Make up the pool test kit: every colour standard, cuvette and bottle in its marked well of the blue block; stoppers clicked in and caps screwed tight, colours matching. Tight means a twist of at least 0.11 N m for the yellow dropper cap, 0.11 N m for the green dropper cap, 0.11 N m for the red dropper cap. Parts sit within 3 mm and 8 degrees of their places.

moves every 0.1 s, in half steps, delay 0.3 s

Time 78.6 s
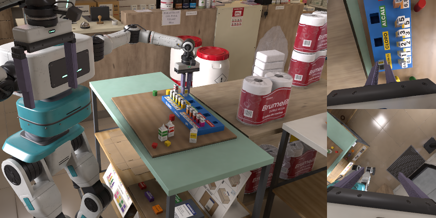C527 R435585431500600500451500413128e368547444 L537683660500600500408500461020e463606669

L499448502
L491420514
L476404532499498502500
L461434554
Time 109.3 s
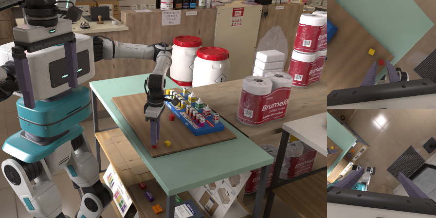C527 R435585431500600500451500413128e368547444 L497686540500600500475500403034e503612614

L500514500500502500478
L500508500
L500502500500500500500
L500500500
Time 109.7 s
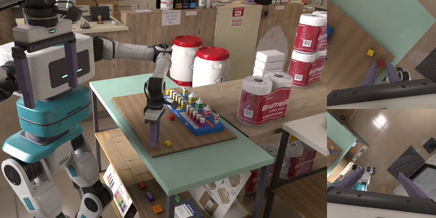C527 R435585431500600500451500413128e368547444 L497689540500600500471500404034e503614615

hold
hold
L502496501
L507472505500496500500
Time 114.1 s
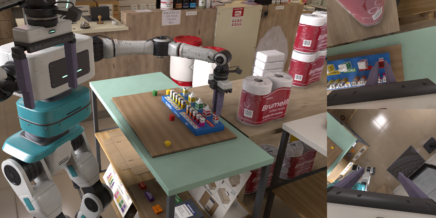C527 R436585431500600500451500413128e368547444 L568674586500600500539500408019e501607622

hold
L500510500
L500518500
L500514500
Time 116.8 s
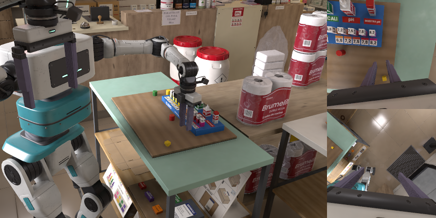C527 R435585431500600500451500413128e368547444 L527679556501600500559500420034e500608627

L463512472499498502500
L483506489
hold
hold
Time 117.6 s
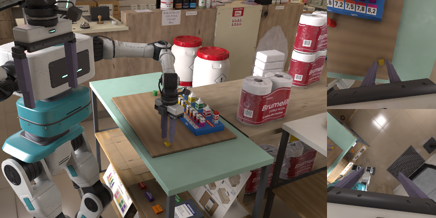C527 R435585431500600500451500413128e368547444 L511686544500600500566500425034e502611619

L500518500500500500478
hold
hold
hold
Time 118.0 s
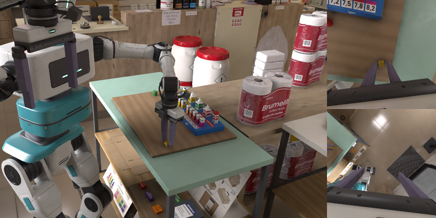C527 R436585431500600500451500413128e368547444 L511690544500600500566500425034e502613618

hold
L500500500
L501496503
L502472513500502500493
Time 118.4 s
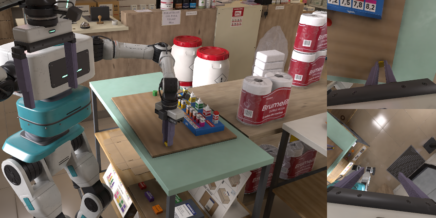C527 R435585431500600500451500413128e368547444 L511690544500600500566500425019e502614618

L506448530498504499500
L513444562499506502500
L520454592501508503500
L523466611502508501500
L525476618500510500500
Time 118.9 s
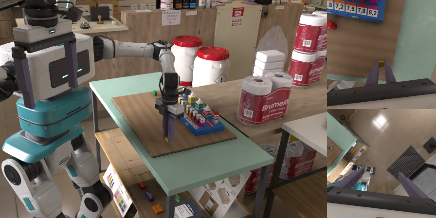C527 R436585431500600500451500413128e368547444 L512684548501600499565499424019e501611622

L526482620500510500500
L526486620502508501500
L527486618502508501500
L527484618502508501500
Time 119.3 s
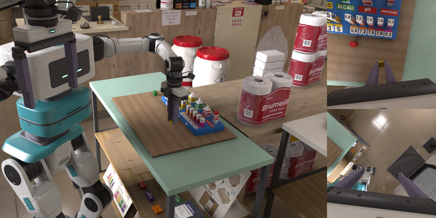C527 R435585431500600500451500413128e368547444 L517676571500600499559499419019e492608642

L525484618502510501500
L525484618502510501500
L527484618503508499500
L526484620501508498500
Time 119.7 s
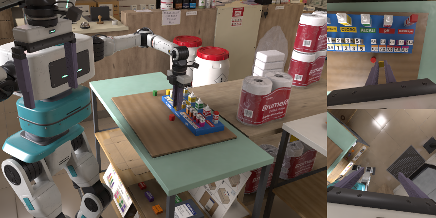C527 R435585431500600500451500413128e368547444 L523673597500600499554499416019e478606658

L526484620501510498500
L527484618502510501500
L525488618502508501500
L525494613503508499500
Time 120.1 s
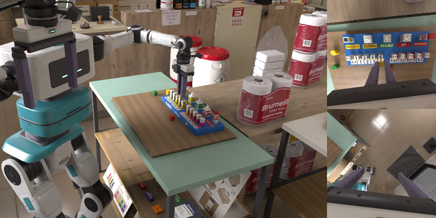C527 R435585431500600500451500413128e368547444 L528669620500600499549499413019e467605667

L522504597503508499500
L518518575503506499500
L511524540
L505520510
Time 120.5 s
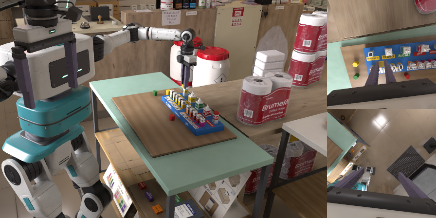C527 R436585431500600500451500413128e368547444 L534666650499600499542499409019e462604670

L501510498
hold
hold
hold
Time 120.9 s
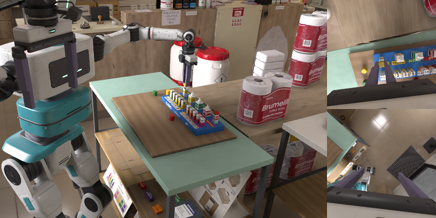C527 R436585431500600500451500413128e368547444 L537670660500600500539500408019e462604669

L500506500
L500512500
L500516500
L500516500498502499500
L501518498
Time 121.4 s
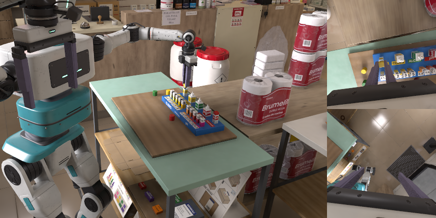C527 R435585431500600500451500413128e368547444 L537671660500600500540500408019e462604670

L500520500
L500526500
L499532502
hold
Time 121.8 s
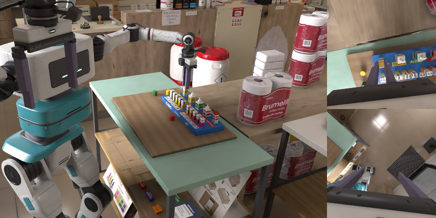C527 R435585431500600500451500413128e368547444 L537674660500600499539499408019e462604670

L499528502
L499518502
L500506500
L500496500
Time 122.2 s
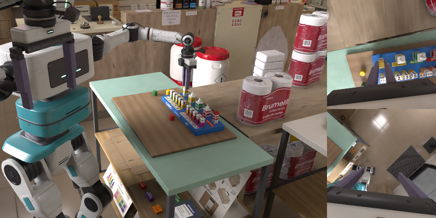C527 R435585431500600500451500413128e368547444 L537675660501600499539499408019e462604670

L500488500
L498488499
hold
hold
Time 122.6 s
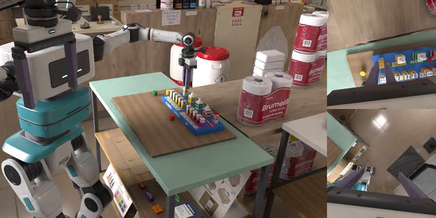C527 R436585431500600500451500413128e368547444 L537675660500600499539499408019e462604670

hold
L500510500
L500518500
L500514500
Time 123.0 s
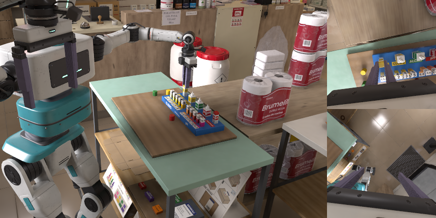C527 R436585431500600500451500413128e368547444 L537673660500600499539499408019e462604670

hold
hold
L500506500500500500515
hold
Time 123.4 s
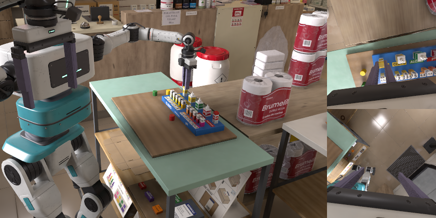C527 R435585431500600500451500413128e368547444 L537675660500600499539499408019e462604670

hold
hold
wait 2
L500496500500498500500
L500474500500496500500
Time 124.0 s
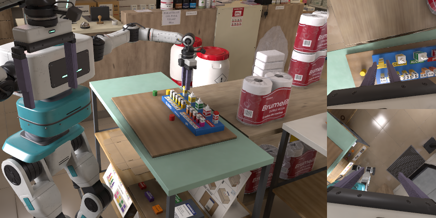C527 R436585431500600500451500413128e368547444 L537676660500600500539500408034e462604670

L494452506500492500500
L464456527499478502500
L435476551499464502506
L422504563500458500500e419492530
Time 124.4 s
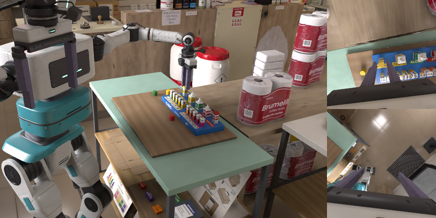C527 R436585431500600500451500413128e368547444 L537673660500600499540499408034e462604670

L422528563500458500500e421498524
L438552548500460500500
L456568533499464502500
L476564519499476502500
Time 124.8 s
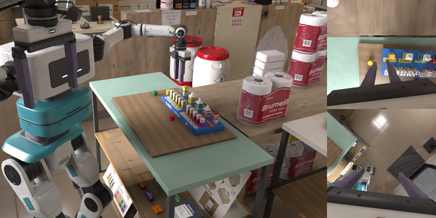C527 R435585431500600500451500413128e368547444 L527667668500600499557499418034e450602675

L490550509500490500500
L497526503
hold
L500500500
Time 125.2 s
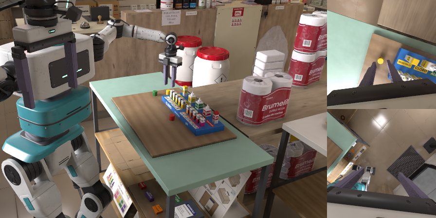C527 R435585431500600500451500413128e368547444 L514681678500600499579499439040e440601677

hold
L500504500
L500522500
L500540500
L500534500502498501500
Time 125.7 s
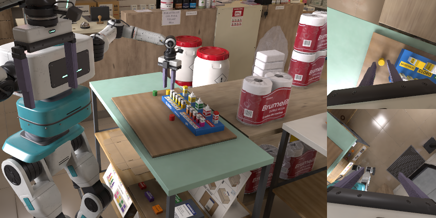C527 R435585431500600500451500413128e368547444 L514684678500600499580499439040e440601677

L500520500502498501477
L501508498500500500500
hold
hold
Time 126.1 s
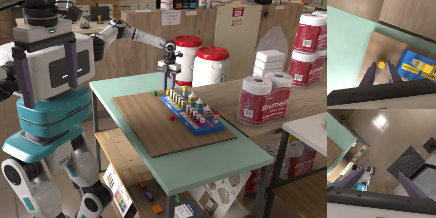C527 R436585432500600500451500413128e368547444 L514690678500600500580500440040e442602677

hold
hold
L500496500500498500500
L501472498500488500492e493502502
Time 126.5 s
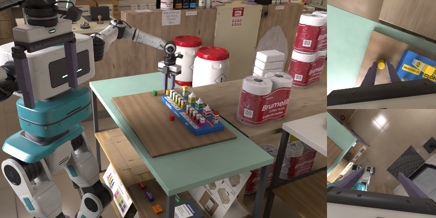C527 R435585431500600500451500413128e368547444 L514691678500600500580500440025e442602676

L504446495500472500500e489502502
L512422485500450500500e500498500
L522410474500430500500e511498498
L538420454499422502500
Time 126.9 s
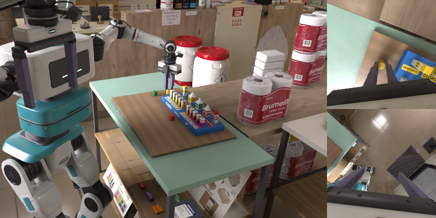C527 R436585431500600500451500413128e368547444 L514689678500600500582500443025e442602677

L554438434499420502500
L565464421499418502500
L571484417500418500500
L571496415500418500500
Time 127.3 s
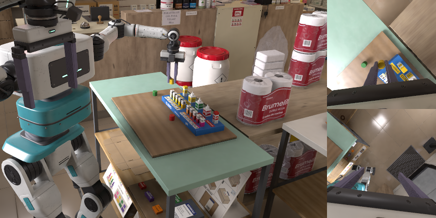C527 R435585431500600500451500413128e368547444 L519671672501600499599499488025e444602676

L569500417500420500500
L560506430500432500500
L548510445500448500500
L526514469501470498500
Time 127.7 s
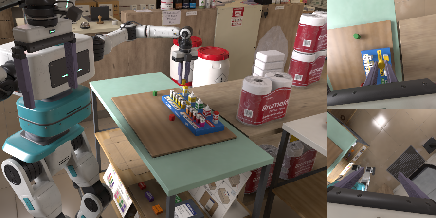C527 R435585431500600500451500413128e368547444 L534666654500600499587501549025e461603670

L508516490
L500512500
hold
hold
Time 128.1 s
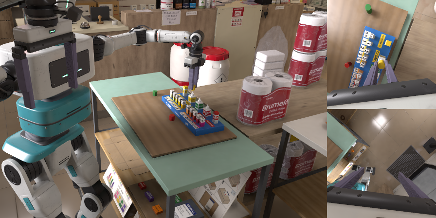C527 R436585431500600500451500413128e367547444 L544668642500600500562500579025e473606663

hold
L500508500
L500518500
L500522500
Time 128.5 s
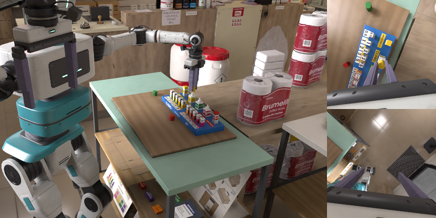C527 R436585431500600500451500413128e368547444 L545669642500600500561500579025e472606663

L500518500
L500512500
L500508500500506500500
L500504500500548500500
